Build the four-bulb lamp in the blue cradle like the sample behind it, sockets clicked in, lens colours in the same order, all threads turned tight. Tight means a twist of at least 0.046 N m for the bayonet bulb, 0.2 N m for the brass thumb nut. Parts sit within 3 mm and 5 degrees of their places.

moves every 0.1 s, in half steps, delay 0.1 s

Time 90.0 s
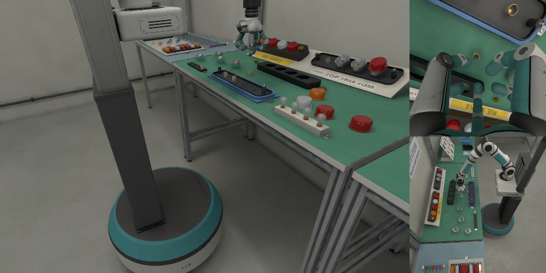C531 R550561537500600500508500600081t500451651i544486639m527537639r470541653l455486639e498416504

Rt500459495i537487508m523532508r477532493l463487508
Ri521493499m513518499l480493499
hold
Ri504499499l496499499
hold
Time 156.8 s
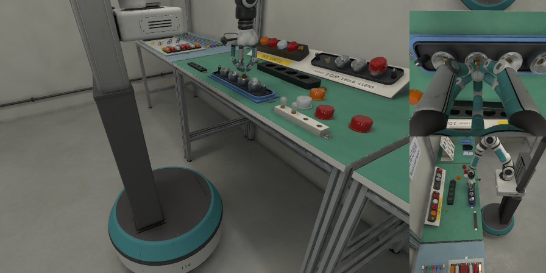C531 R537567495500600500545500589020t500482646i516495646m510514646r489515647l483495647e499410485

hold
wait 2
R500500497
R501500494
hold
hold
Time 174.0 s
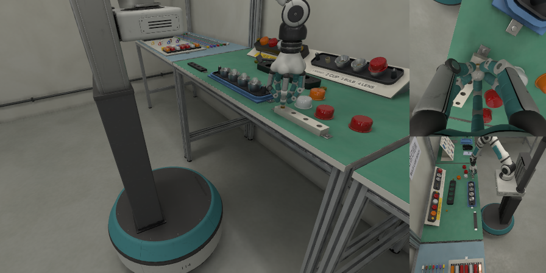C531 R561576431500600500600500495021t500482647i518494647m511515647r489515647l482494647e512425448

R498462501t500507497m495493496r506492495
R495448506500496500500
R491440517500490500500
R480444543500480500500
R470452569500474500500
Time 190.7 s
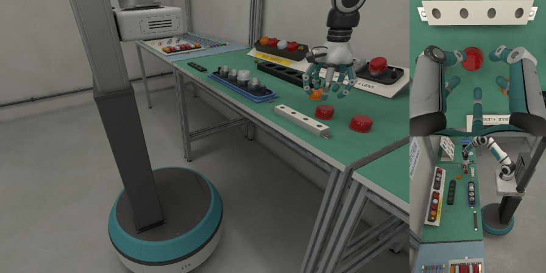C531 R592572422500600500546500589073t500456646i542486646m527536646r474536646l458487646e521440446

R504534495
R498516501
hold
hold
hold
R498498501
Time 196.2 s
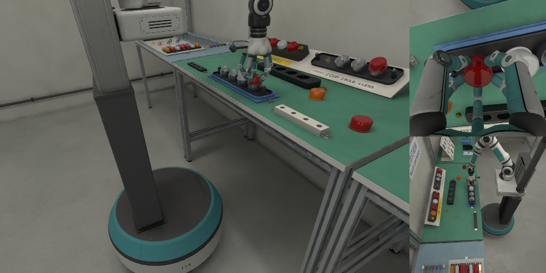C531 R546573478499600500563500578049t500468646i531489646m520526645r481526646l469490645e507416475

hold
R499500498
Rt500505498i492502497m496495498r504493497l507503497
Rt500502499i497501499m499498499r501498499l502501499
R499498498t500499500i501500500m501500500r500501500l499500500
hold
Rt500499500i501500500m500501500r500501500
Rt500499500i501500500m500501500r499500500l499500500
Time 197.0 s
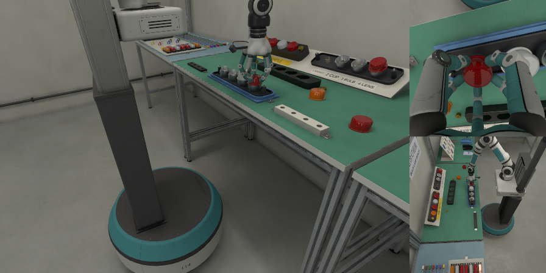C531 R546573478500600500563500578052t500466646i532489646m520527645r480528646l468489645e507416475

R499496498t500497500i503499500m502503500r498502500l497499500
R499482498t500493500i507498500m504506500r496505500l492497500
R500466497t500491501i508497501m505507501r495507501l491497501
R507458487
R518460474i504499501
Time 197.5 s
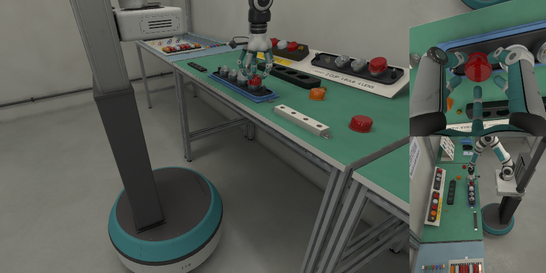C531 R546567477500600500563500578069t500457647i540487647m525534646r475534647l459487646e503412474

R537470453500498500500i502499500m501502500r499502500
R555482434
R563492421500498500500r499501500
R565498417
R566500419499498498500
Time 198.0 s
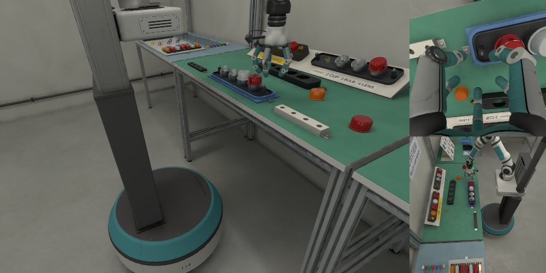C531 R559562461500600500562500578072t500456647i542486647m526536646r474536647l458486646e504413467

R564498420499496498500
R564498420
R566498419500498500500
R566498419
R564498420499498498500
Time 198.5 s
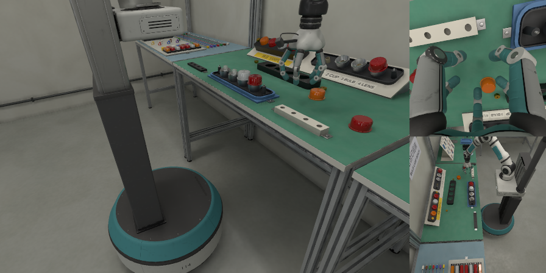C531 R580562436499600501560500580072t500456647i542486647m526536646r474536647l458486646e513425453

R564498420499496498500
R564498420
R564502420499498498500
R564506420499498498500
R561516422499498498500
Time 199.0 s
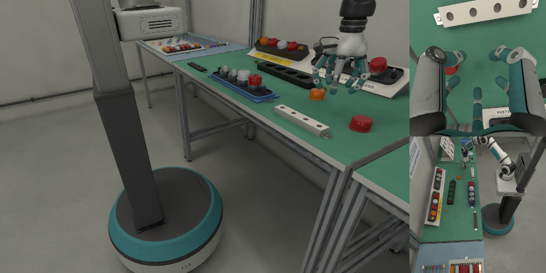C531 R598563414499600500558500582072t500456647i542486647m526536646r474536647l458486646e521441443

R557528430499498498500
R542542447499498498500
R529550465
R515544483
R504532495
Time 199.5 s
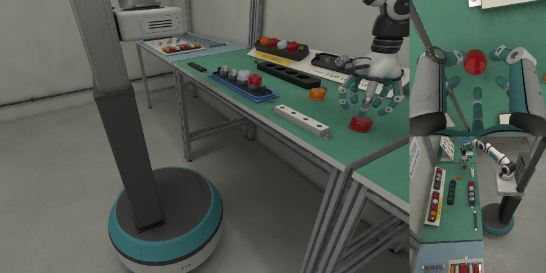C531 R609575401499600500557500582072t500456647i542486647m526536646r474536647l458486646e527464436

R500516500499498498500
hold
R498496501
hold
R498500501t500502500i498501500m499499500r501499500l501501500
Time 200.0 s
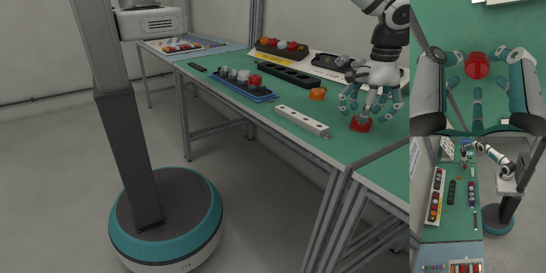C531 R609577400500600500556500583072t500456647i542486647m526536646r474536647l458486646e527466436

R500512500t500506500i495502500m497496500r503496500l505502500
R500524500t500509500i492503500m495493500r505493500l508503500
R500526500t500510500i490504500m494492500r507491500l510503500
R500520500t500506500i493502500m494491500r506491500l510503500
R497510502t500506500i495502500m498496500r503496500l505501500
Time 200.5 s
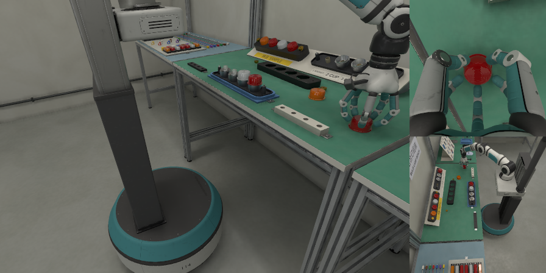C531 R610582400500600500556500583053t500466647i533489647m521529646r479528647l467489647e528470436

Rt500502500i498500500m500499500l501500500
Rt500505498i494502498m497496498r504496498l504502498
R498496501t500508496i489504495m494492496r507491495l509503496
R495474504t500510496i487504494m492490495r508489494l512504495
R492446509500498500500l511503496
R481426525500496500500
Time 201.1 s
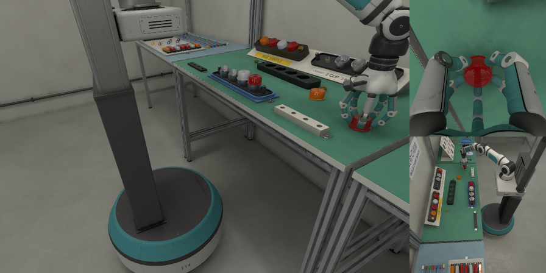C531 R610581401500600500556500583049t500468646i531490646m519527646r481526646l470490646e528469436

R466422541500494500500i489504496
R452432562500494500500
R442450578500494500500
R435468586500492500500
R432480588501492502500
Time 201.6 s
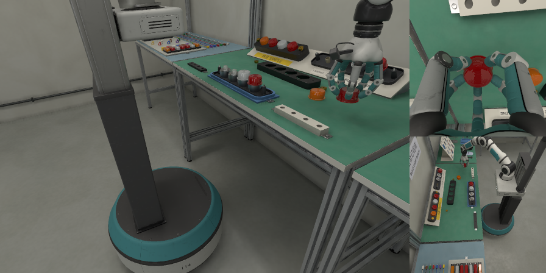C531 R600564414500600500552500586049t500469646i531490646m519527646r481526646l470490646e522442443

R431490591501492502500
R431496591501492502500
R433498590501494502500
R433498590500494500500
R432498588500492500500
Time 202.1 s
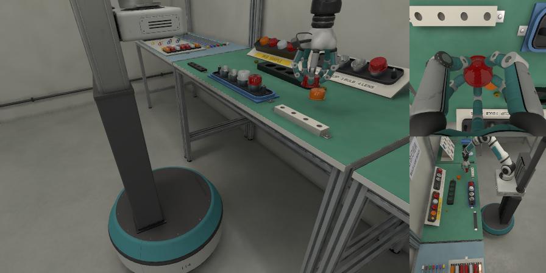C531 R582562439500600500545500589049t500469646i531490646m519527646r481526646l470490646e514424455

R432498588501492502500
R433498590501494502500
R433498590501494502500
R432498588503492500500
R432498588502492499500
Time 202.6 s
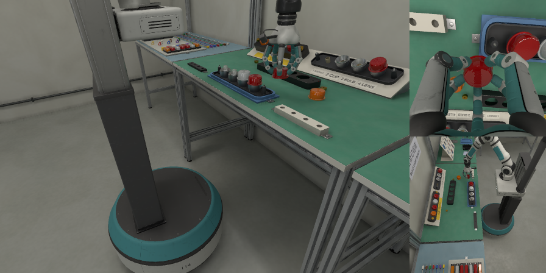C531 R562561467500600499539500592049t500469646i531490646m519527646r481526646l470490646e504413470

R432498588500492500500
R435500589501492502500m494490496
R435500589501494502500
R433498587501494502500
R433498587503492500500
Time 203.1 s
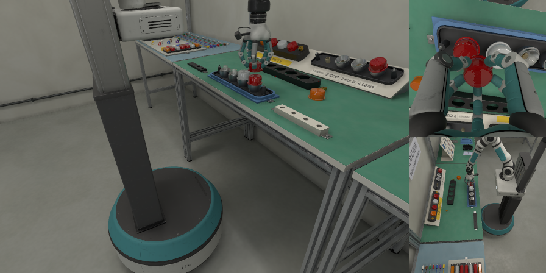C531 R543562492500600499532501595049t500468646i531490646m519527646r481526646l470490646e496408483

R435500586503492500500
R445504573500494500500
R457512556500496500500
R476522531
R490526510
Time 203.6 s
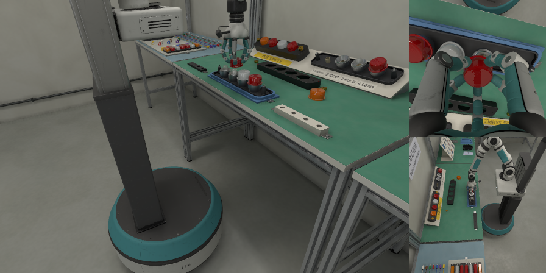C531 R529563511501600499527501596049t500468646i531490646m519527646r481526646l470490646e492407493

R497516500
hold
hold
hold
hold
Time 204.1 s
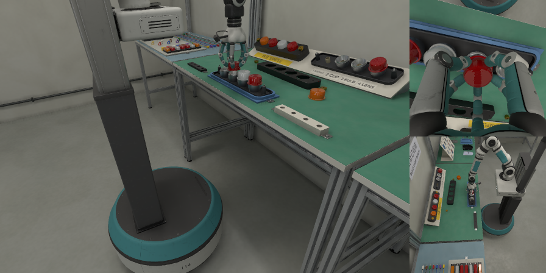C531 R528567512500600500527500596049t500468646i531490646m519527646r481526646l470490646e494410495

R501514494
R502530493
R502528493
R500518497
R498508497
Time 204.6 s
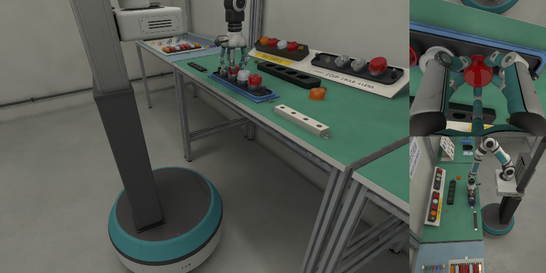C531 R529572512500600500527500596049t500468646i531490646m519527646r481526646l470490646e499413497

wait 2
R499500498t500507497i491504497m495492497r506493497l507503497
Rt500502499i497501499m498497499r502498499l503501499
Rt500499500i501500500m500501500r499500500l499500500
hold
Rt500499500i501500500m501501500r500501500l499500500
R498496497t500499500r500501500l499500500
R498482497t500497500i503499500m502502500r499503500l497499500
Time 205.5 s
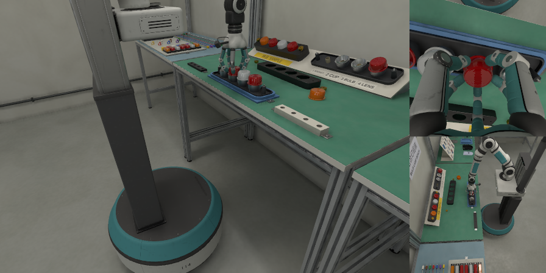C531 R529573512500600500527500596052t500467647i533490647m520528646r480527646l468490646e499414497

R500466497t500493500i506498500m504505500r496505500l494498500
R511458489t500490500i509497500m506508500r494508500l491497500
R528458478r495506500
R553470461m502503500
R574484445501502502500
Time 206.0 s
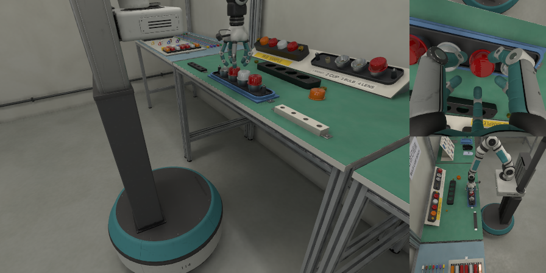C531 R532564509501600500527500596070t500457647i540487647m526535646r475535647l460487646e494409492

R582494436501504502500l499499500
R587498435500504500500
R587498435499504498500
R585498437
R586498438499502498500
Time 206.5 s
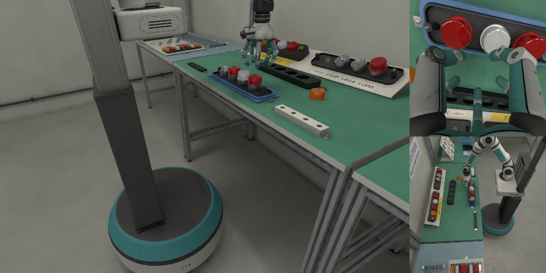C531 R554562493499600500529500596073t500456647i542486647m526536646r474536647l458486646e503413482

R586498438499504498500
R585498437
R585500437499504498500
R586502438
R586504438500504500500
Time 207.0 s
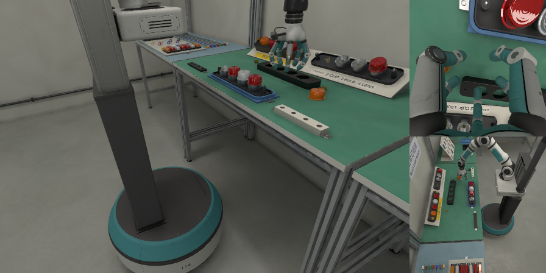C531 R579562476500600500532500595073t500456647i542486647m526536646r474536647l458486646e513422473

R582514439
R576528444499502498500
R558544458499502498500
R539552472500502497500
R519546485500502497500
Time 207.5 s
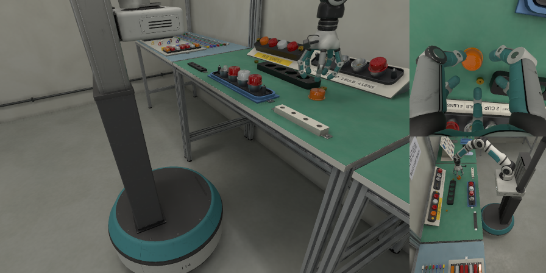C531 R600569461499600500535500594073t500456647i542486647m526536646r474536647l458486646e525438465

R505532496
R500516500
hold
hold
hold
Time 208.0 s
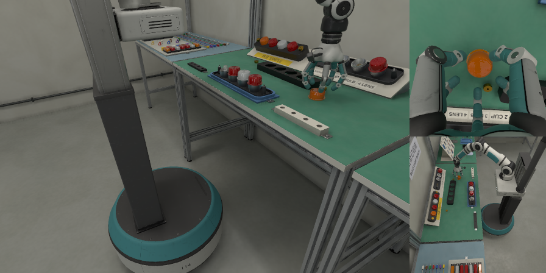C531 R603577459500600500535500594073t500456647i542486647m526536646r474536647l458486646e528445464

R497498500
hold
R496498501
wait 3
R496514501t500504500i497501500m498498500r502497500l503501500
R493528501t500507500i493502500m496495500r504494500l506502500
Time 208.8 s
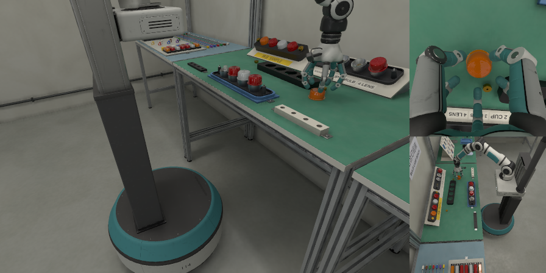C531 R603577459500600500535500594073t500456647i542486647m526536646r474536647l458486646e528445464

R493530501t500510500i490503500m495492500r506492500l509503500
R497520500t500510500i489503500m494491500r507491500l510504500
R498510501t500505500i495502500m494492500r503496500l506502500
Rt500505500i495502500m497496500r503496500l504502500
Rt500502499i497501499m499499499r502498499l501500499
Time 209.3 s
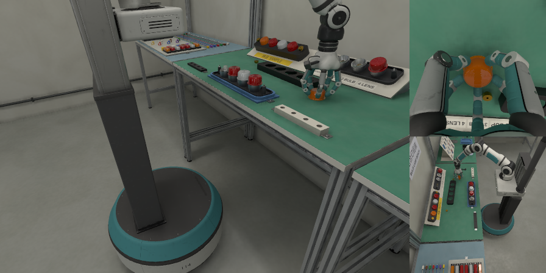C531 R602583459500600500535500594051t500467647i532489647m520527647r480527647l468490647e529449464

R497496500t500505498i493502498m497495498r505494498l506502498
R496474501t500508497i489504495m494491496r508490495l511503496
R492450506t500509496i487504494m492489495r509489494l512504495
R478432517500498500500l511504496
R460424531i488504495r508490495
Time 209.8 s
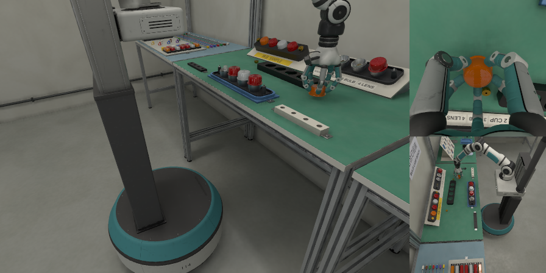C531 R601576460500600500535500594049t500468646i530490646m519527646r481526646l470490646e526441465

R444434546500498500500
R430450557500498500500t500508497
R422466566
R419478568501498502500
R416490568501496502500
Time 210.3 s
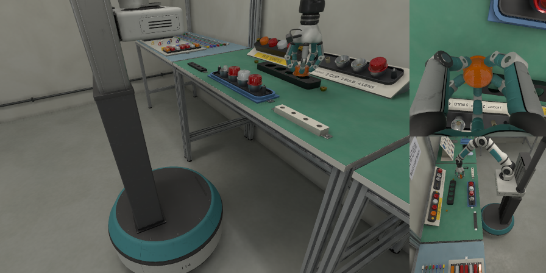C531 R584562475501600500533500594049t500468646i530490646m519527646r481526646l470490646e514422474

R417496566
R419498568500498500500
R417498569500496500500
R416498568
R417498566501498502500
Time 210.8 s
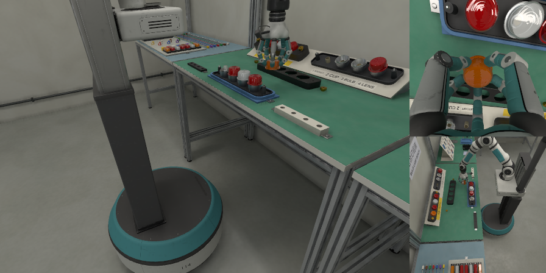C531 R561562494501600500530500595049t500469646i530490646m519527646r481526646l470490646e503414484

R417498566501498502500
R417498566501496502500
R417498566
R417500566501498502500
R417500566501498502500
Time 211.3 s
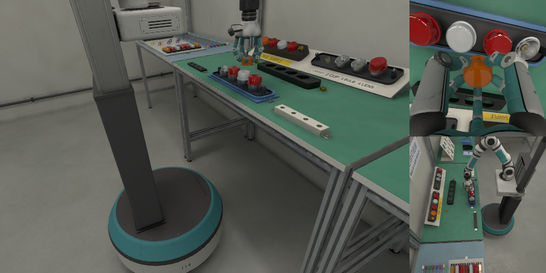C531 R540562512501600500528500596049t500469646i530490646m519527646r481526646l470490646e495409492

R421500564501498502500
R433504554501498502500
R451512541
R473522521
R489524506
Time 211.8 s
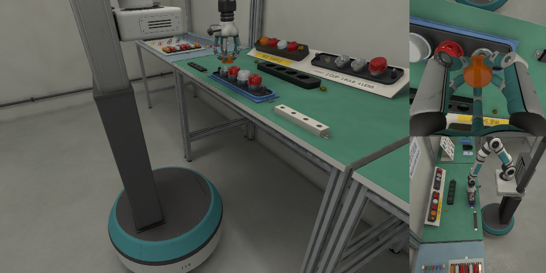C531 R521563528500600499527500596049t500469646i530490646m519527646r481526646l470490646e487408502

R497516500
Ri489505495
hold
hold
R499498496500498500500
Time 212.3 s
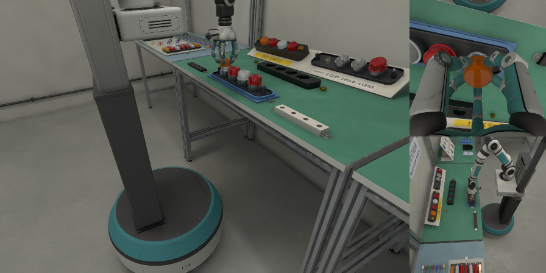C531 R520567529500600500527500596049t500469646i530490646m519527646r481526646l470490646e489410504

R499500496
R499514496
R499528493
R501526494
R500516497
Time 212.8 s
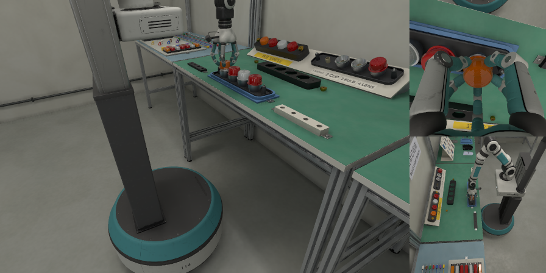C531 R520571528499600500526500597049t500469646i530490646m519527646r481526646l470490646e492413506

R499506498
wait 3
Rt500504499i494502498m496495498r504495498l505502498
Rt500501500i499500500m500499500r500499500l501500500
Rt500499500i501500500m500501500r500501500l499500500
Rm500501500r500501500
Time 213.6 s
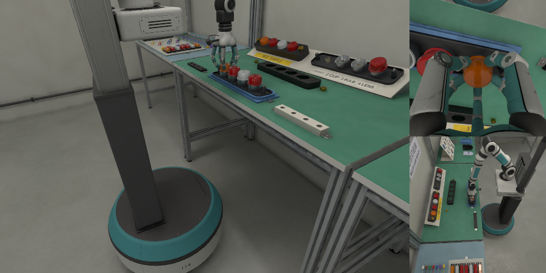C531 R520573528500600500526500597052t500467646i532489647m520528647r480528647l468490646e493414507

Rt500499500i501500500m500501500r500501500l499500500
R500496497t500499500m501501500r499501500
R500480497t500495500i505498500m503504500r497504500l495498500
R500464497500502500500t500491500i508497500m505507500r495507500l492497500
R513456497502506499500t500489500i511497500m506508500r494508500l489496500
R529460495500512500500t500488500i511497500m507509500r493509500l488496500
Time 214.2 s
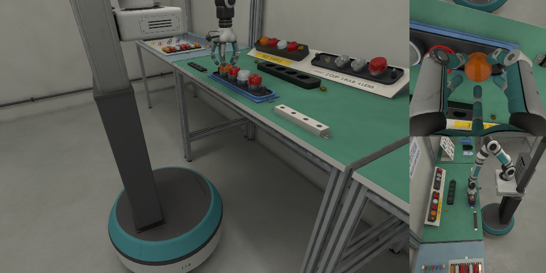C531 R521566528500600500528500596068t500458647i539487647m525534647r475534647l461487646e489410503

R546472494500516500500t500489500i511497500m507509500r493509500l488496500
R555484496500520500500t500489500i511496500m507510500r493510500l489496500
R556492494500522500500t500489500i512496500m507510500r493510500l489497500
R556496494500522500500t500489500i512496500m507510500r493510500l489497500
R556498494500522500500t500489500i511496500m507509500r493510500l489496500
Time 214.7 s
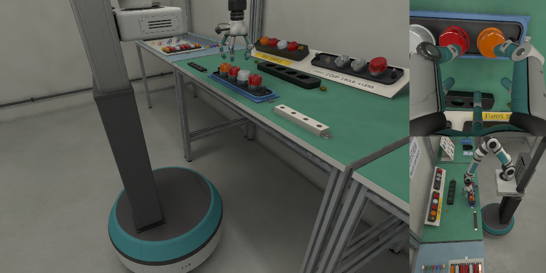C531 R536562527500600500546500589103t500440647i556482647m535549647r465548647l444482647e493411500

R558498493499522498500t500489500i511496500m507509500r493509500l489496500
R558498493499520498500t500489500i511496500m507509500r493509500l489496500
R556500494502520499500t500489500i511497500m507510500r494509500l489497500
R558498496502522499500t500489500i511497500m507510500r494509500l489497500
R556498494500522500500t500489500i511497500m507509500r494509500l489497500
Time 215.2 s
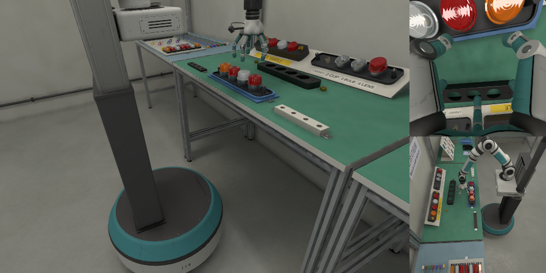C531 R550562526500600500561500579135t500425647i571477647m545562647r456561647l429477647e499415499

R556498494500522500500t500489500i511496499m506509499r493509499l489496500
R556498494500522500500t500491500i509497500m505506500r494508500l491497500
R556500494499522498500i505498500m503504500r497505500
R559500495500522497500
R556502494502520499500
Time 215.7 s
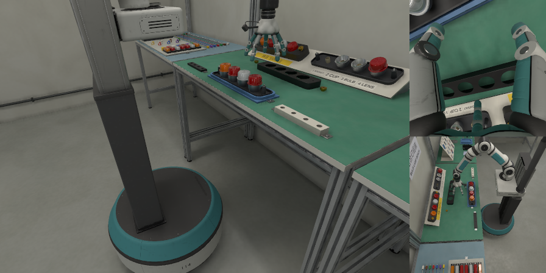C531 R567562525500600499577501564158t500410647i586472647m553573647r447573647l414472647e506421498

R556504494500520500500
R556510494500522500500
R552518495502522499500
R546528494500520497500
R536536495499518498500
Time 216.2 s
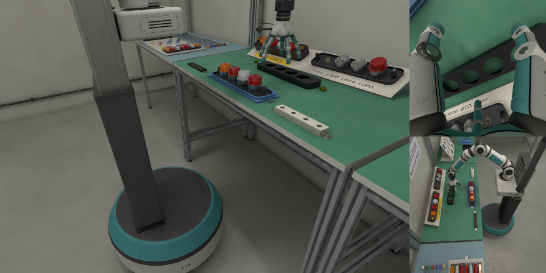C531 R583567524500600500589500546158t500410647i586472647m553573647r447573647l414472647e516432498

R520538497500512500500
R509532498502506499500
R502518499
hold
hold
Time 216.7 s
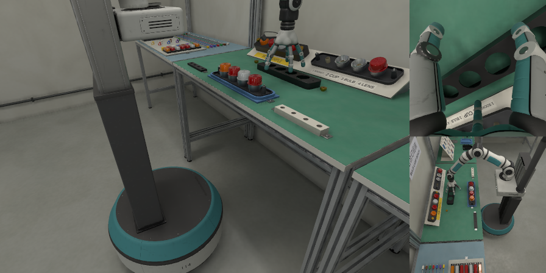C531 R586574524500600500592500540158t500410647i586472647m553573647r447573647l414472647e520439498

hold
hold
hold
R500498497
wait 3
R498514497500502500500
R498532497
R498538497
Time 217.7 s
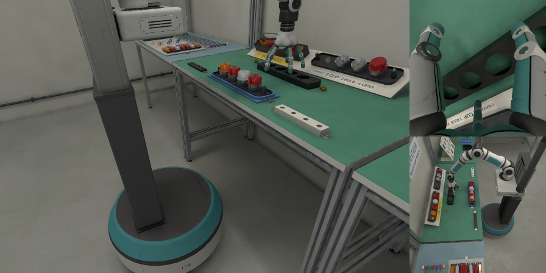C531 R587578524500600500592500539158t500410647i586472647m553573647r447573647l414472647e521441499

R498534497
R498526497
R499518498
hold
R499500498
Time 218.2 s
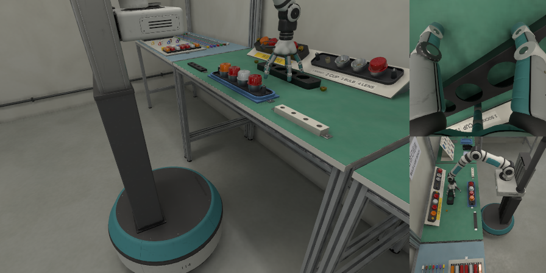C531 R587584524500600500592500539158t500410647i586472647m553573647r447573647l414472647e523445500

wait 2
Rt500504500i496501500m498497500r502497500l504501500
Rt500507500i493502500m495494500r504494500l507502500
Rt500510500i491503500m494492500r505492500l509503500
Rt500510499i491503499m494492499r502497499l509503499
Rt500505500i500501500m500499500r499500500l500501500
Rt500498501i496503502m497496502r503495502l504502502
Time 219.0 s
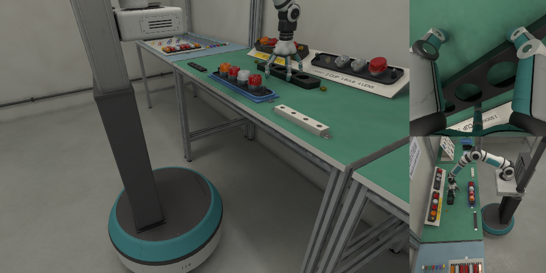C531 R586585524500600500592500539147t500421647i577473647m548567646r451568647l423474647e523445500

R499498498t500501503i489505504m493489504r508488504l511505504
Rt500508503i481508504m488482504r513481504l519507504
Ri482508503
Rt500509500i483509501m488482502r513482502l517509501
hold
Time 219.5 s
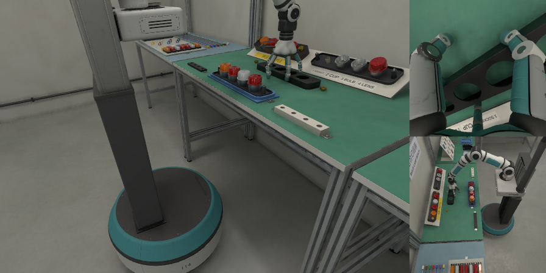C531 R587584524500600500592500539137t500428650i568472649m546564648r454564648l432472649e523445500

hold
hold
hold
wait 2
R498490497
R498476497
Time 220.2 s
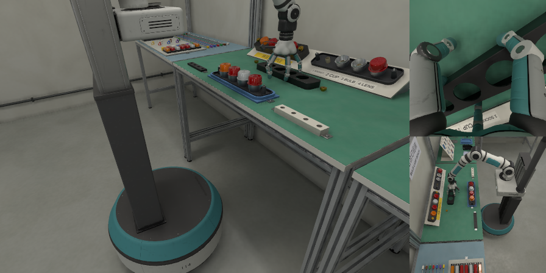C531 R586584524500600500592500539131t500433649i564472649m544563648r456563648l436472649e523445499

R495454496i491511501
R488434494
R473424488500498500500
R453422478
R432434471500498500500
